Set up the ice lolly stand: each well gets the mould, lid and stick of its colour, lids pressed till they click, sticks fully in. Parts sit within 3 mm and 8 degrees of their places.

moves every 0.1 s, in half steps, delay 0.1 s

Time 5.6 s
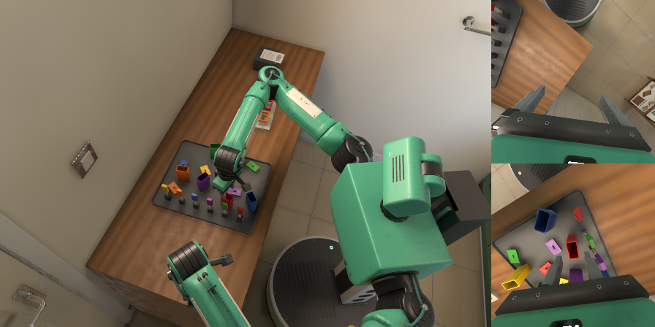C557 R499775399500600500443500418043e536717484 L480743306501600500511500401110e539700236

hold
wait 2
R501518502
R501538502498500501500
R501554502
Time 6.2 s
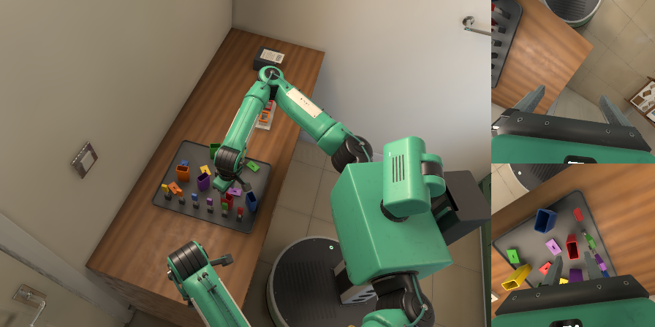C557 R499776399500600500443500418043e536718484 L480743306501600500511500401110e539700236

R503558501
R503552501
R502538499
R502520499
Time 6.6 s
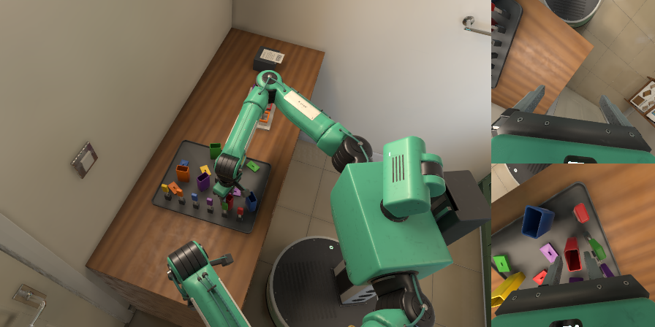C557 R499788400500600499443500418043e536723484 L480743306501600500511500401110e539700236

R504506498
hold
R502498499501500502460
R502498499500500500460
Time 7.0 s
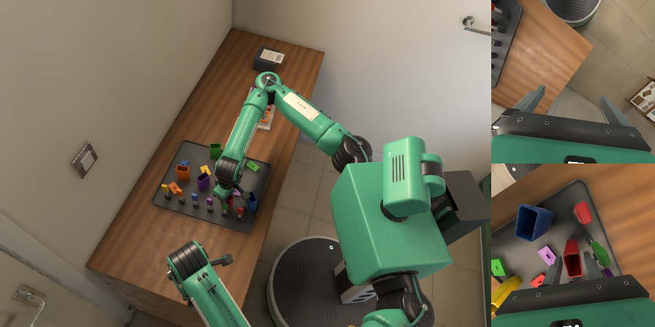C557 R499791399500600499443499418043e536725484 L480743306501600500511500401110e539700236

R502498499500500500460
R502498499500500500473
hold
hold
R502474499
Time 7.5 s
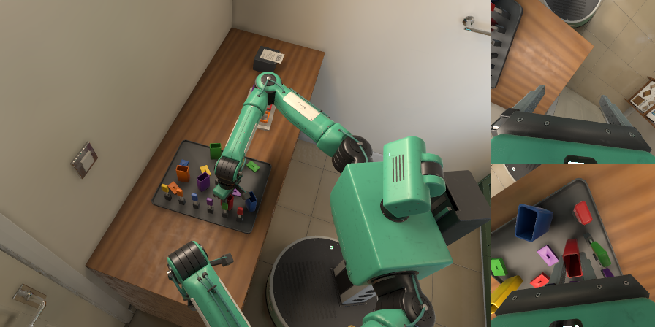C557 R499791399500600499443499418027e536725484 L480743306501600500511500401110e539700236

R502448499e501474497
R502422499
R503406501
R505398506
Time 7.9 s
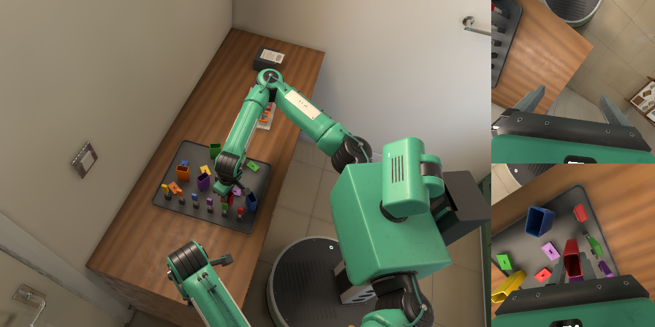C557 R499782400500600499443499418027e537720484 L480743306501600500511500401110e539701236

R509406518
R516432546502510499500
R524460571502522499500e555490546
R532480589500528500500
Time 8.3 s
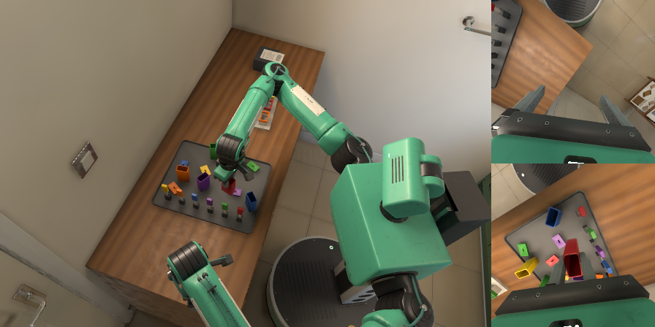C557 R501763404500600500441500419027e541715488 L480743306501600500511500401110e539701236

R536492598500528500500
R537498600500526500500
R534496599502526499500
R534496599502528499500
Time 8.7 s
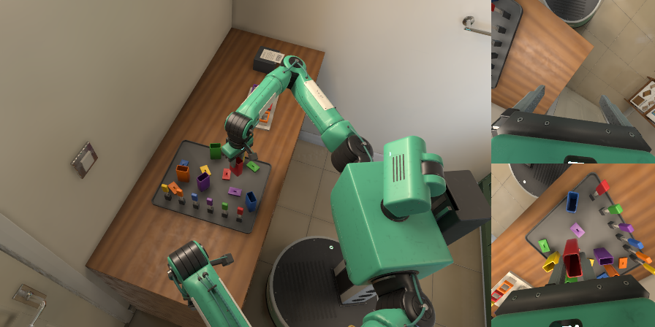C557 R508761425500600499426499433027e560718501 L480743307501600500511500401110e539700236

R537496600502528499500
R538496602500528500500
R537496600500526500500
R535496601502526499500
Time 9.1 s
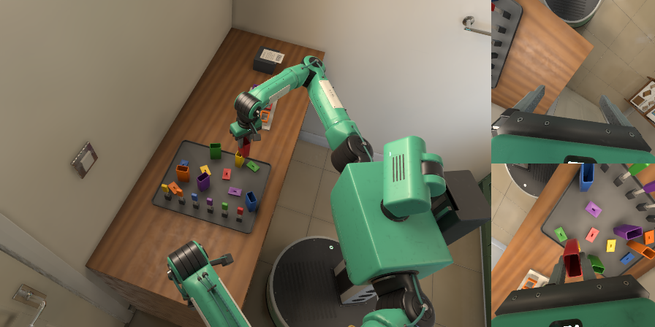C557 R515761446500600499414499450027e581725509 L480743307501600500511500401110e539700236

R534496599503528501500
R534496599503528501500
R537496600502528499500e572534502
R534496599500526500500
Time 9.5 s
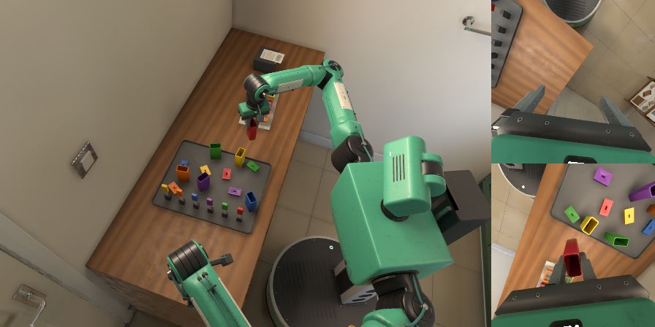C557 R523760468499600499405499468027e601731512 L480743306501600500511500401110e539700236

R534496599500526500500
R535496601502526499500e563504497
R534496599502528499500e561486496
R536496598502528499500e555472494
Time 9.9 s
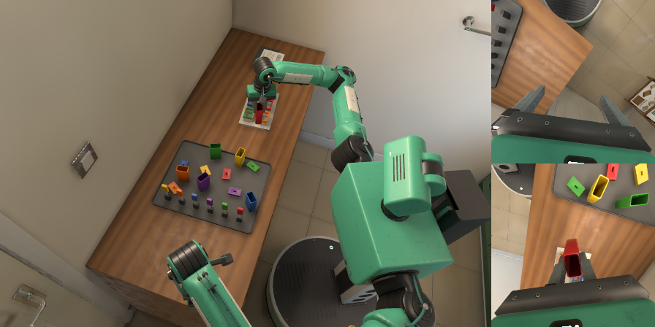C557 R530760490500600499401499487027e615736512 L480743307501600500511500401110e539700236

R534496599501526502500e553464494
R535498601501528502500e549452491 Le497502504
R536500598502528499500e542450490
R532504589502526499500e528466493
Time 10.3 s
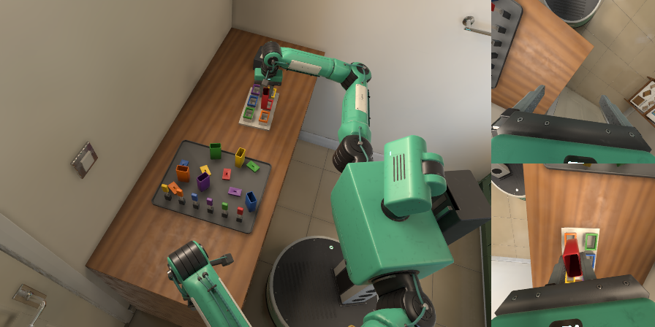C557 R538760512499600499400500508027e628729510 L480743306501600500511500401110e539700236

R526516574501524502500
R519540551501514502500
R513560529
R505556511
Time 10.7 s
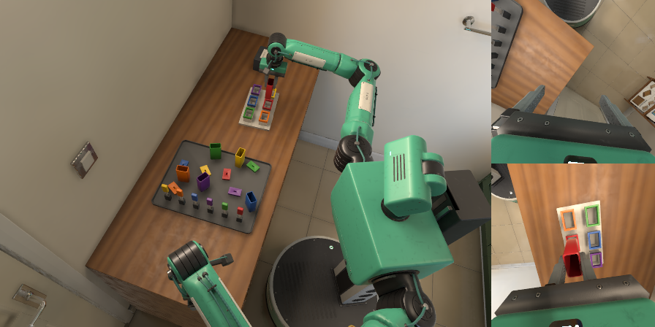C557 R544764528499600499403500524027e634724508 L480743307501600500511500401110e539700236

R503542501
R503524496
R504510498500502500500
hold
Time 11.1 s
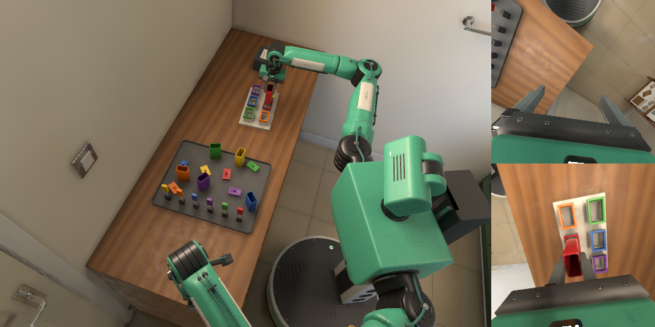C557 R544775530499600500403500524027e635724508 L479743306501600500511500401110e539700236

hold
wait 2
R501496497
R500496496
hold
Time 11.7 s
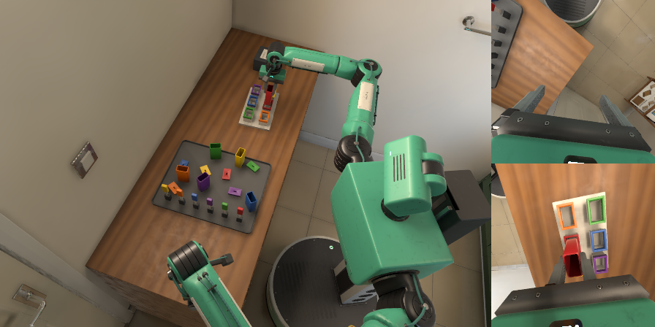C557 R544775530500600499403500525027e635724508 L480743306501600500511500401110e539700236

hold
hold
R504510500e498506501
R505520502e498508501
R505524502
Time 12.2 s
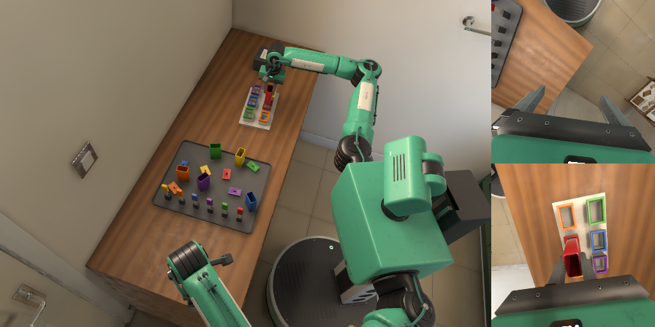C557 R544776530500600499403500525027e635724508 L480743306501600500511500401110e539700236

R504524500
R504530498
R503536496
R501534497
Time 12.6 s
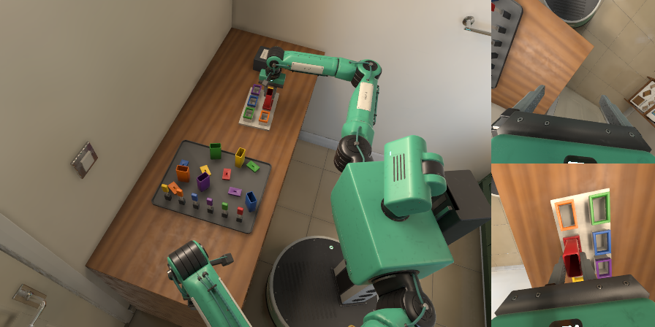C557 R545782530500600500403500525027e635724508 L480743307501600500511500401110e539700236

R501526497501500502500
R501516497
R503508496
hold
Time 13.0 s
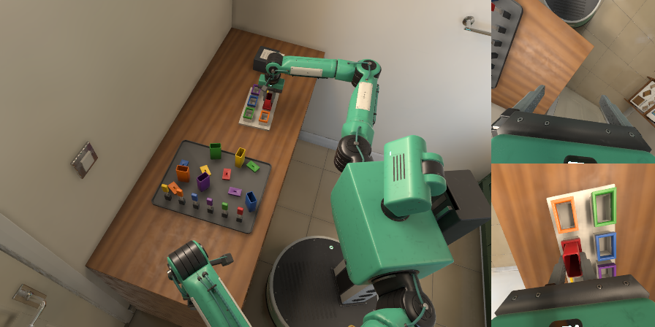C557 R545788530499600500403499525027e635724508 L480743307501600500511500401110e539700236

R501500497
hold
hold
R501500497500500500513
hold
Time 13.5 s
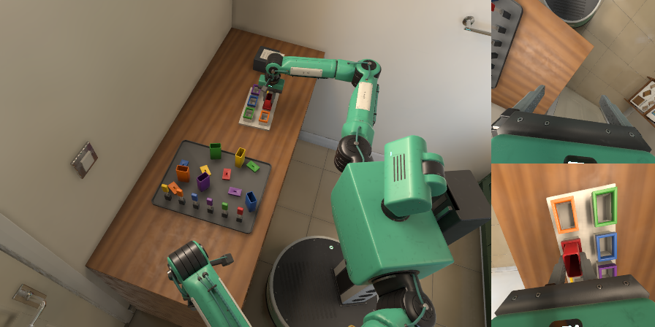C557 R545789530499600500403499525027e635724508 L480743306501600500511500401110e539700236

hold
hold
R504482498
R504458498e500504500
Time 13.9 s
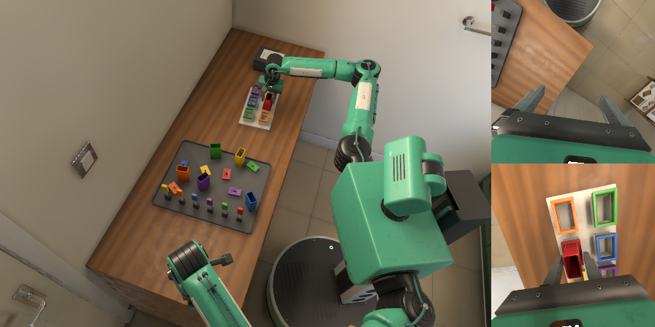C557 R544789530500600500403500525040e634724508 L480743307501600500511500401110e539700236

R501440488500498500500e500504500
R497428472500496500500e498504501
R493438445500492500500
R489464416500488500500
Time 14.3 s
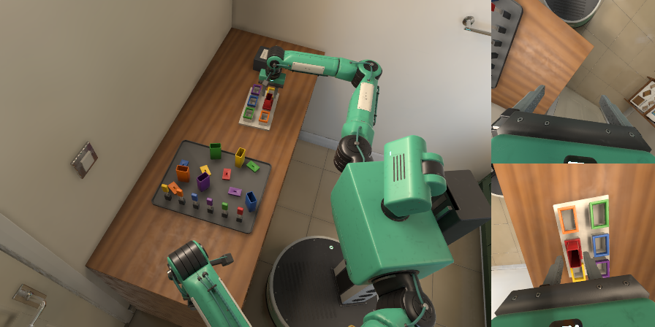C557 R544776526499600500403499523040e635725508 L480743307501600500511500401110e539700236

R487486395500484500500
R485494386500484500500e480506505
R484498385497484499500e471508508
R484498385497484499500e462506510
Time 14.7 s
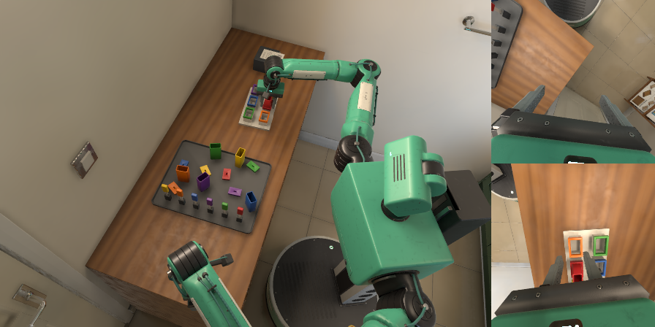C557 R540773504499600501401499512040e634724508 L480743306501600500511500401110e539700236

R484498385500484500500e456502511
R485498386500484500500e445506512
R484498385497484499500
R484498385498484501500
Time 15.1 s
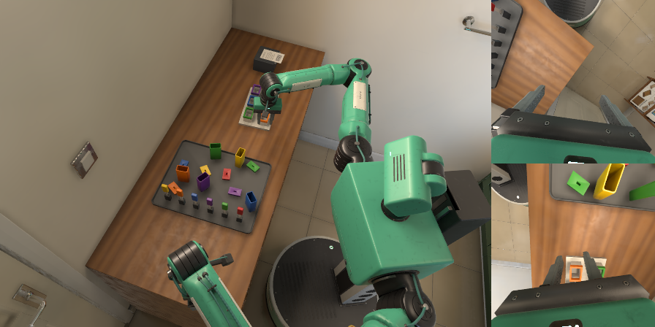C557 R536773480500600501400500500040e625726510 L480743306501600500511500401110e539700236

R484498385500484500500
R485498386500484500500
R485498386498484501500
R485498386497484499500
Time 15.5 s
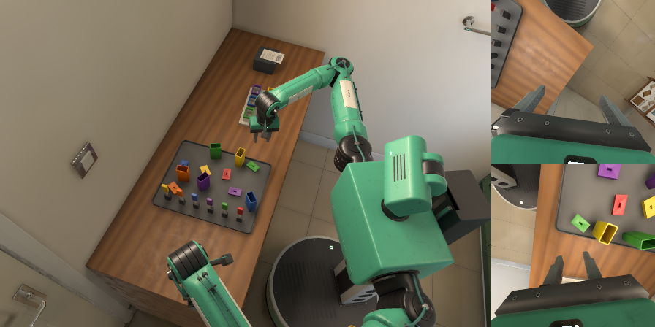C557 R532774456500600501401500488040e608726512 L480743306501600500511500401110e539700236

R484496385497484499500
R485498386500482500500
R485498386500484500500
R484498385500484500500
